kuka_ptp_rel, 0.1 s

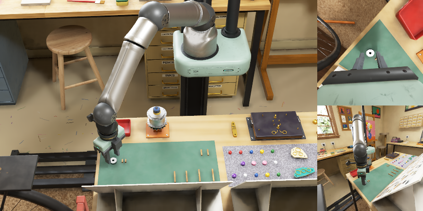R joints 35 54 2 74 -2 52 -83, 567 -356 33, 0 0 -100, -77 64 0, 36. Torso joints 532. Base. Camera 1534 -172 1266, -70 -1 -71, 2 100 -3

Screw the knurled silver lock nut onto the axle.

PTP_REL {A1 -0.04, A2 0.38, A3 0.00, A4 0.00, A5 -0.02, A6 -0.37, A7 0.05}
